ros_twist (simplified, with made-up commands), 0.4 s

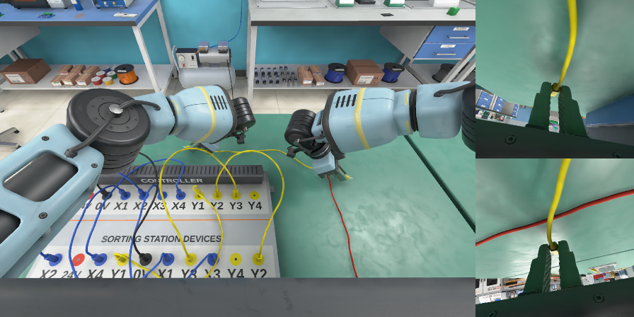R 491 -301 883, -16 -69 -70, 97 -22 0, 11. L 601 142 882, 12 71 -70, -99 15 -2, 11. Base. Head 0 51. Camera 161 0 1365, 63 0 -78, 0 -100 0

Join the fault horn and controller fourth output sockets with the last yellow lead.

right_twist: {linear: {x: 0.012, y: 0.051, z: 0.189}, angular: {x: 0.53, y: -0.15, z: -0.03}}
right_gripper: {position: 0.000}
left_twist: {linear: {x: -0.013, y: -0.027, z: 0.195}, angular: {x: -0.56, y: -0.16, z: 0.25}}
left_gripper: {position: 0.000}
cmd_vel: {linear: {x: 0.000, y: 0.000}, angular: {z: 0.000}}
head: {pan: 0.00, tilt: 0.00}
